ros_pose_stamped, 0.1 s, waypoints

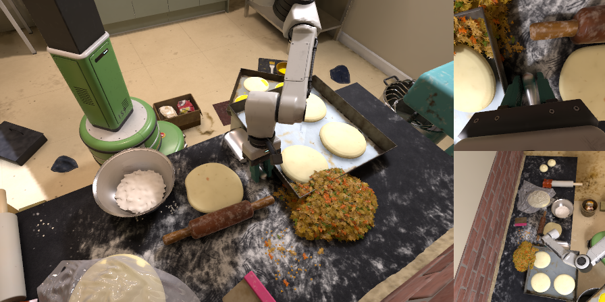R 728 -338 21, 19 -18 -97, -71 -70 0, 33. Camera 714 -743 653, -14 58 -80, 96 28 4
pose: {position: {x: 0.7281, y: -0.3376, z: 0.0212}, orientation: {x: 0.915, y: -0.381, z: 0.122, w: 0.050}}
gripper: {position: 0.0327}

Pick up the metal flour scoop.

pose: {position: {x: 0.7277, y: -0.3374, z: 0.0209}, orientation: {x: 0.916, y: -0.381, z: 0.120, w: 0.049}}
gripper: {position: 0.0000}
